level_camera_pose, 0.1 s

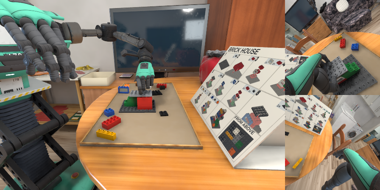R -183 46 273, 0 100 0, 91 0 -42, 96, tips 15 -12 123, 21 106 124, 4 107 126, -13 107 122, -28 104 102. L -10 210 600, 0 100 -1, 7 1 100, 20, tips 17 -23 106, 17 -70 107, 6 -45 62, -10 -43 56, -22 -42 50. Base. Camera 287, -1 34 94, 100 3 0
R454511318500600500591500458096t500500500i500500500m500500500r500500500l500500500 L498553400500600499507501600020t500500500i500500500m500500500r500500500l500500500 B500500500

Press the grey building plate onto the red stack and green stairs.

R455512318500600500591500458096 L498557400500600498508502600005t501494499i500505498r500501500
